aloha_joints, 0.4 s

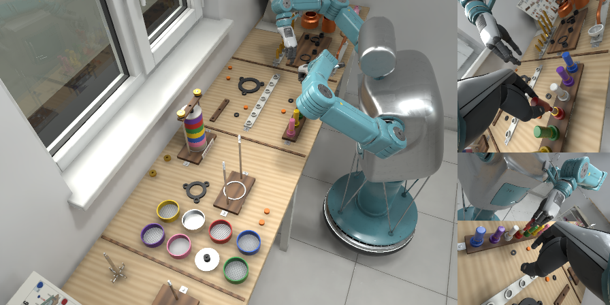R joints 134 57 -96 93 140 -91 -68, 491 -243 182, 0 0 -100, -35 94 1, 25, tips 15 19 124, 15 74 125, 7 44 74. L joints 143 7 -95 115 86 -57 67, 412 -112 142, 0 0 -100, -64 77 0, 9, tips 15 -29 124, 15 -60 125, 6 -45 63. Torso joints 109. Base. Camera 467 1139 1177, 15 -63 -76, -98 -17 -5
[2.500, 0.130, -1.664, 2.015, 1.497, -0.987, 1.174, 0.09, 0.015, -0.029, 0.124, 0.015, -0.060, 0.125, 0.006, -0.045, 0.063, 2.347, 0.990, -1.673, 1.621, 2.444, -1.596, -1.184, 0.26, 0.015, 0.019, 0.124, 0.015, 0.074, 0.125, 0.007, 0.044, 0.074, 0.109, 0.000, 0.000, 0.000]

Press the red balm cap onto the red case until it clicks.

[2.458, 0.111, -1.719, 2.048, 1.394, -0.958, 1.245, 0.00, 0.016, -0.043, 0.120, 0.018, -0.046, 0.120, 0.006, -0.045, 0.063, 2.346, 0.990, -1.674, 1.621, 2.444, -1.595, -1.185, 0.26, 0.015, 0.019, 0.124, 0.015, 0.074, 0.125, 0.007, 0.044, 0.074, 0.110, 0.000, 0.000, 0.000]
